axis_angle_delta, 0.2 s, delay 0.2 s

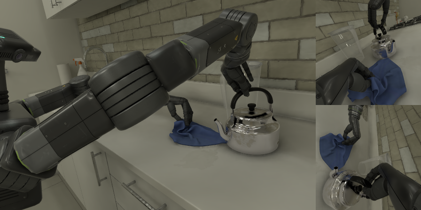R 640 -415 176, 38 -22 -90, 51 86 0, 15, tips 15 31 124, 20 60 125, 5 61 125, -12 57 122, -27 57 109. L 602 -205 38, 1 -45 -89, -75 59 -31, 0, tips 14 -40 124, 26 -47 125, 2 -51 127, -12 -44 120, -27 -49 109. Camera 65 -751 353, 58 76 -29, 77 -63 -12

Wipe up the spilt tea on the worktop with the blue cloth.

right position: 0.0 0.0 0.0; rotation: 0.05 0.88 -0.46 0.3; gripper: 1.7; thumb: 0.0 -0.1 0.0; index: 0.0 0.1 0.0; middle: 0.0 0.1 0.0; ring: 0.0 0.1 0.0; little: 0.0 0.1 0.0
left position: -0.1 0.0 -1.0; rotation: 0.12 -0.97 0.20 0.1; gripper: 0.5; thumb: 0.1 0.7 0.0; index: -0.4 -1.2 0.1; middle: 0.0 -1.3 0.0; ring: -0.1 -1.7 0.2; little: -0.2 -1.6 0.1
